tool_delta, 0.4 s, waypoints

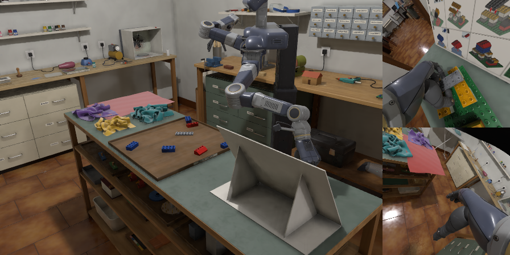R 170 395 2348, 0 100 0, -99 0 13, 96, tips 15 -12 123, 21 106 124, 4 106 125, -13 107 122, -28 104 102. L 387 664 1046, -10 99 6, -26 -8 96, 18, tips 18 -23 106, 19 -68 106, 6 -45 63, -10 -43 56, -22 -42 50. Base. Camera 707, -2 39 92, 100 5 0

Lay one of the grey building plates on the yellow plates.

R499501501500500500500t500500500 L501500478509491500499t499500499i500499501m500500503r500500501l500501501
